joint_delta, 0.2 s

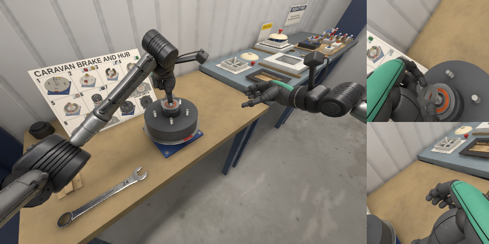R joints 37 75 -29 119 62 -36 85, 560 -220 208, 31 75 -58, 92 -39 -1, 75, tips 15 2 125, 21 91 125, 4 92 126, -12 92 122, -28 93 108. L joints 67 13 -44 94 21 -104 50, 590 50 188, -1 0 -100, -99 -14 1, 18, tips 17 -24 107, 17 -69 108, 6 -44 63, -10 -43 57, -22 -42 51. Torso joints 229. Base. Head 0 36. Camera 150 0 483, 72 0 -69, 0 -100 0

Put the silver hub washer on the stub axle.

R500500500500500500500500t500500500i500500500m500500500r500500500l500500500 L499502501502500501500485t500496498i501507497m500500500r500500501l501500500 B500500500
